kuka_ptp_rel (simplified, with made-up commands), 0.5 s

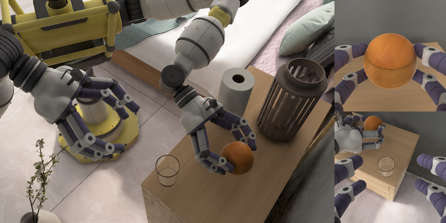R joints 94 11 -40 86 -109 91 -81, 825 63 291, 43 63 -65, 83 -56 1, 109, tips 29 -67 235, 29 67 235, -29 67 234, -29 -67 235. L joints 130 41 -123 110 -139 74 12, 944 400 104, 87 32 -38, 35 -94 1, 88, tips 30 56 234, 29 -57 234, -29 -55 234, -29 55 234. Torso joints 299. Camera 1276 26 927, -57 23 -79, 37 93 0

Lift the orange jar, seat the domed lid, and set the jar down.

R: PTP_REL {A1 -1.82, A2 3.87, A3 1.93, A4 4.96, A5 0.64, A6 1.07, A7 1.32}
R: GRIP(109.0)
L: PTP_REL {A1 -5.21, A2 -4.12, A3 -0.94, A4 -4.62, A5 -1.06, A6 4.49, A7 5.38}
L: GRIP(72.8)
SET_torso({t1 1.4})
